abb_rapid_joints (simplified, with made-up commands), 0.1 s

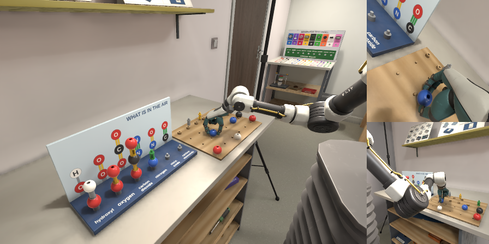R joints 5 38 97 32 -63 11, 474 -436 34, 0 0 -100, 100 -9 0, 32, tips 15 22 125, 24 69 126, 7 69 126, -10 40 66, -21 39 59. Torso joints 402. Base. Camera 338 391 520, 29 -84 -46, -95 -32 -2
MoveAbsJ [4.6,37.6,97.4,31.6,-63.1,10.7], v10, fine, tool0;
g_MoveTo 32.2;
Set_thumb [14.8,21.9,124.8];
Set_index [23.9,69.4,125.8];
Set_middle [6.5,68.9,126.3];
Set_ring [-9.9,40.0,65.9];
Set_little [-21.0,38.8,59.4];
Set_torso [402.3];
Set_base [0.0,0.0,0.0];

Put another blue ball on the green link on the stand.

g_MoveTo 15.9;
Set_thumb [17.3,46.5,117.2];
Set_index [22.4,60.1,122.7];
Set_middle [5.5,60.5,121.1];
Set_ring [-9.9,40.0,62.9];
Set_little [-21.0,38.8,57.4];
Set_base [0.1,0.2,0.0];
